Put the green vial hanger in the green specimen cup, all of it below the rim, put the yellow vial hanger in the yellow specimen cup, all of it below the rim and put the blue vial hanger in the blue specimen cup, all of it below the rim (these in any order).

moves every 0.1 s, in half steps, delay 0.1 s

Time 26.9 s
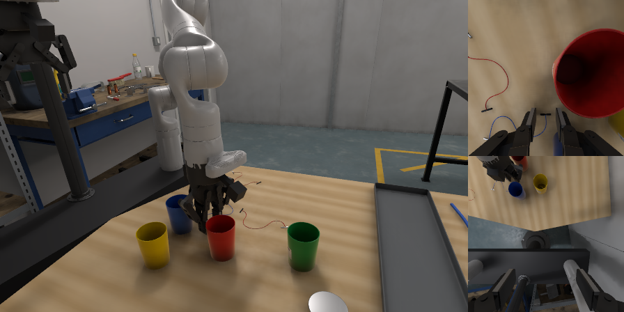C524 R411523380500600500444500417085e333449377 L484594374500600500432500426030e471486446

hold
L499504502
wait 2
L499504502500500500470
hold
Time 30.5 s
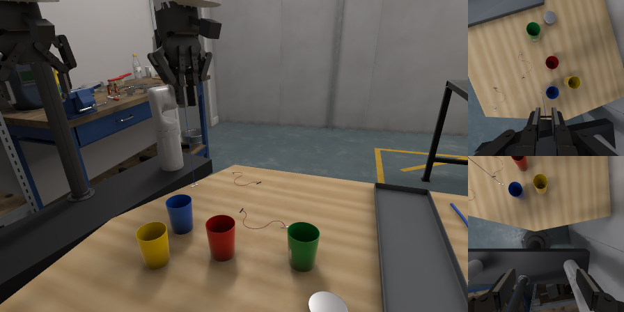C524 R411523380500600500444500417085e333449377 L476528382504599485433492426017e458463471

L473502470e492510476
L478500477
L486500484
L491500491
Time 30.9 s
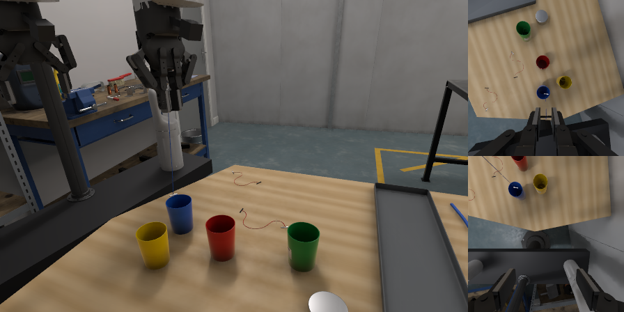C524 R411523380500600500444500417085e333449377 L471528376504599485433492426017e456466464

hold
hold
hold
hold
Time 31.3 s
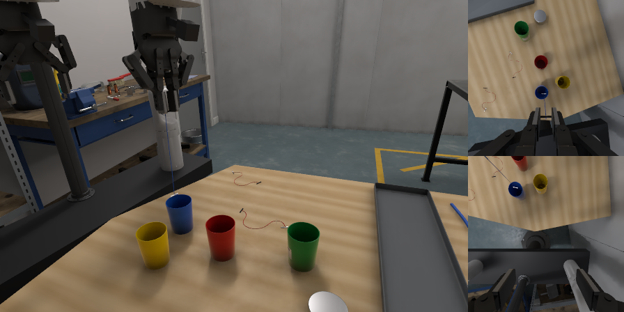C524 R411523380500600500444500417085e333449377 L470529375504599485433492426017e456466463

hold
hold
hold
hold
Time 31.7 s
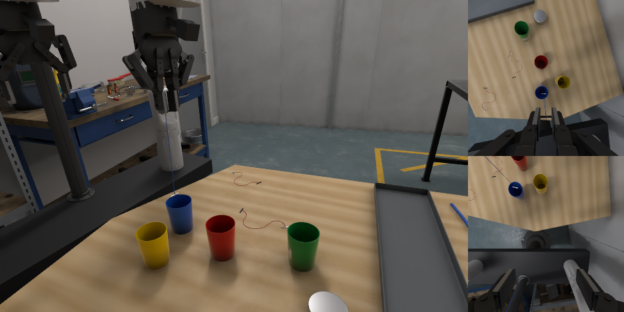C524 R411523380500600500444500417085e333449377 L470529375504599485433491426017e456466463

hold
hold
hold
hold
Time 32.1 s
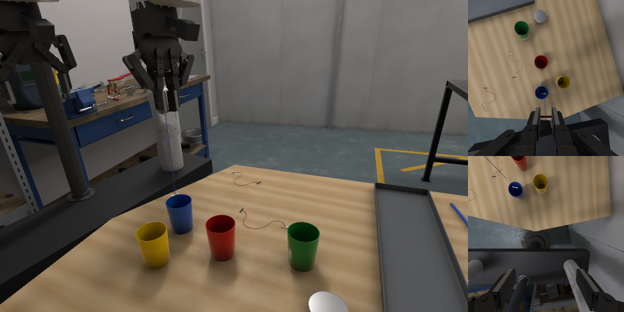C524 R411523380500600500444500417085e333449377 L470529375504599485433491426017e456466463

hold
L500508500
L499518502
L500534500502500501500
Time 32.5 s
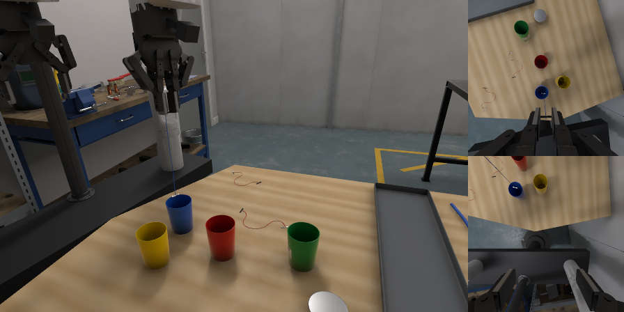C524 R411523380500600500444500417085e333449377 L470530375504599485433492426017e456466463

L500548500504500500500
L504564497506500501500
L505570494506500501500
L508570493505500503500
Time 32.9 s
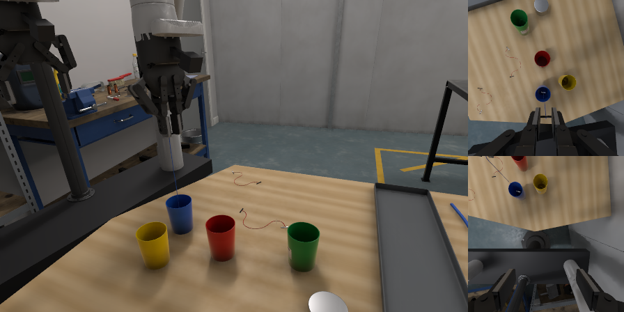C524 R411523380500600500444500417085e333449377 L470541375503599489433494426017e457467462

L505572494505500503500
L506572496506500501500
L501570498506500501500
L497570501505500503500
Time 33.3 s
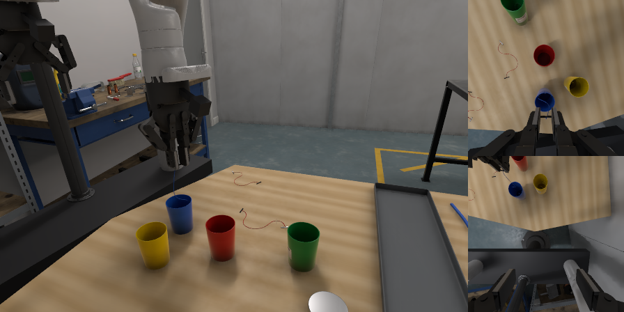C524 R411523380500600500444500417085e333449377 L472557374502600494433497426017e460472457

L494568504505500503500
L490562511504500500500
L485552512504500500500
L485540512
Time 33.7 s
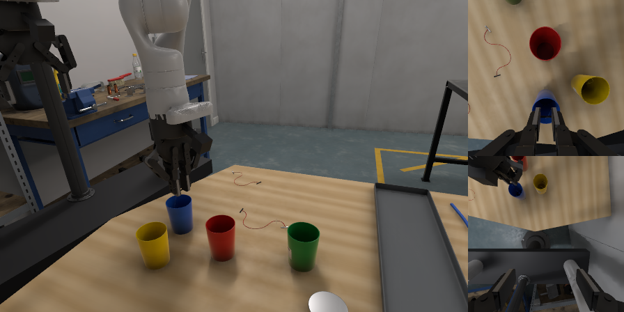C524 R411523380500600500444500417085e333449377 L470572375501600498433499426017e461475453

L490532511502500501500
L495520506
L499510502502500501500e511508497
L500506500
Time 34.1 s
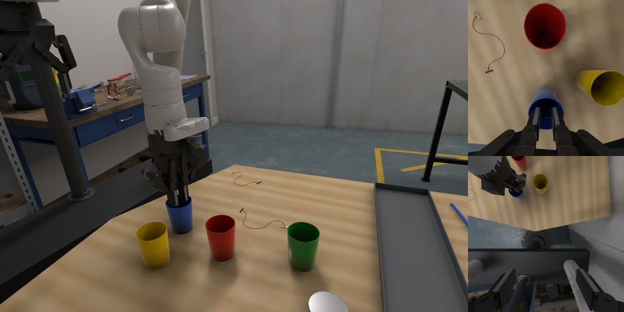C524 R411523380500600500444500417085e333449377 L468578377500600499433500426017e461475453

hold
hold
L500500500500500500510
L500500500500500500505
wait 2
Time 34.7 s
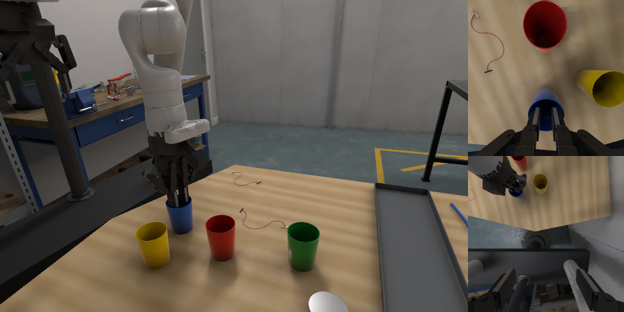C524 R411523380500600500444500417085e333449377 L468579377500600500433500426017e462476452

hold
hold
hold
hold
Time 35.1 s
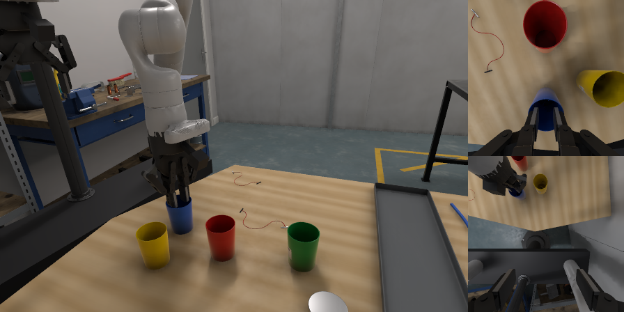C524 R411523380500600500444500417085e333449377 L468579377500600500433500426022e462476452

hold
L500478500
L500460500
L498466499
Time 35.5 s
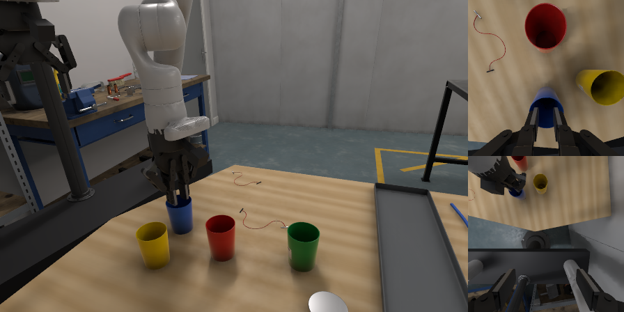C524 R411523379500600500444500417085e333449377 L468576377500600500433500426022e462476452

hold
hold
hold
L502482501500500500540
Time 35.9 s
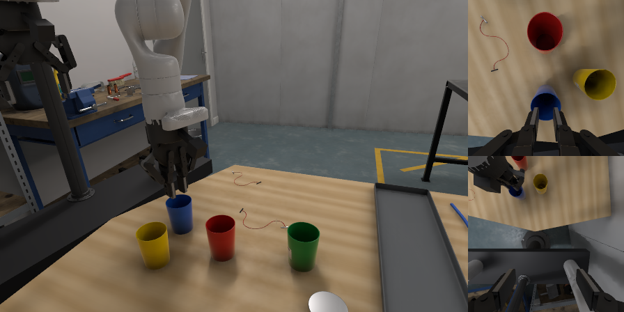C524 R411523380500600500444500417085e333449377 L468573377500600500433500426022e462475453

L501462503500500500540
L496434512500500500540
L491422527500500500540
L488414541500500500540
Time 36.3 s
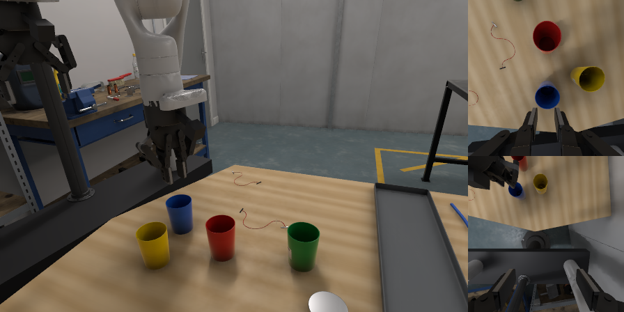C524 R411523379500600500444500417085e333449377 L467563379500600500433500426033e460473456

L488422550502500501540
L491442540502500501532
L493462528
L495482513
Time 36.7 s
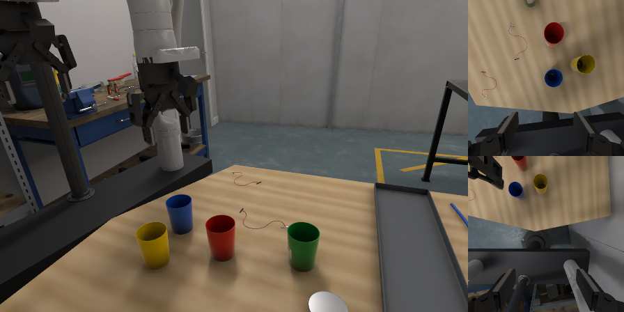C524 R411523380500600500444500417085e333449377 L465547388500600499433500426085e457465466

hold
hold
L500502500
hold
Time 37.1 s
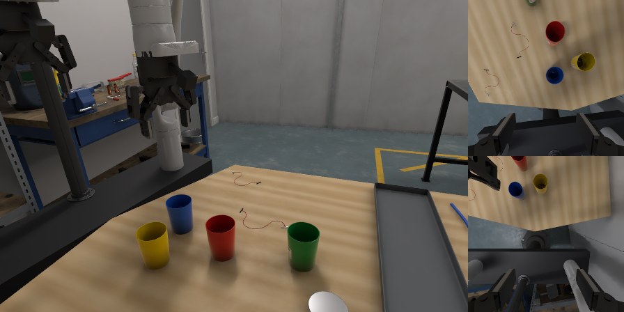C524 R411523380500600500444500417085e333449377 L465546389500600500433500426085e456464467

hold
hold
hold
hold
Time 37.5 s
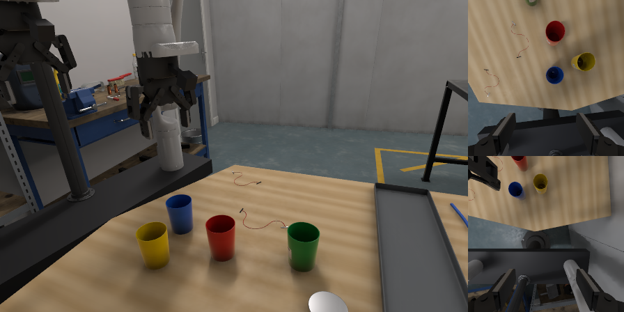C524 R411523380500600500444500417085e333449377 L464546389500600500433500426085e456464467

hold
hold
hold
hold
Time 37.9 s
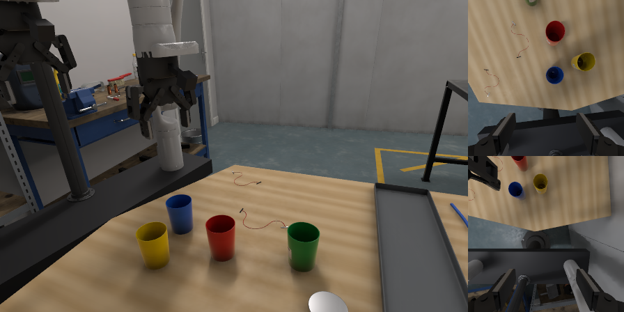C524 R411523380500600500444500417085e333449377 L464546389500600500433500426085e456464467

done
